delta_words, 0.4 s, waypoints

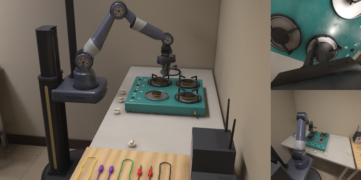R 190 678 1897, 0 100 0, -85 0 -53, 19. Base. Camera 1650, 0 38 92, 100 0 0

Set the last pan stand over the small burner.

R right 15 down 2 away 126 cw 25 open 4 B500500500
